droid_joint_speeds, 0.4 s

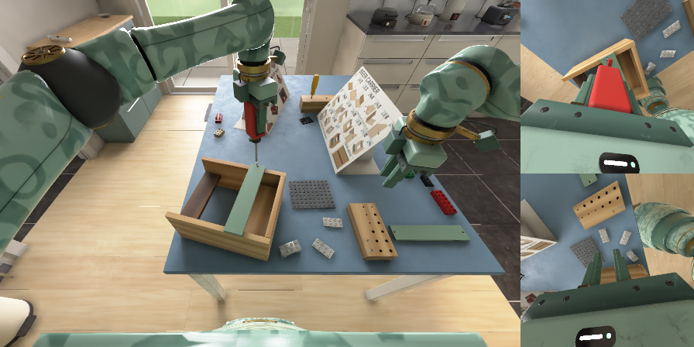R joints 109 63 -102 120 -118 106 -56, 401 -285 293, 0 0 -100, -98 19 0, 22. L joints 101 3 -89 57 133 -116 37, 555 12 327, 0 -1 -100, -82 -57 0, 42. Torso joints 380. Base. Head 0 50. Camera 128 0 632, 64 0 -77, 0 -100 0

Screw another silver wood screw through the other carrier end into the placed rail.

[0.00, 0.00, 0.00, 0.00, 0.00, 0.00, 0.00, 0.80, -0.01, 0.00, 0.00, 0.00, -0.01, 0.01, 0.00, 0.71, 0.000, 0.000, 0.000, 0.000, 0.00, 0.00]
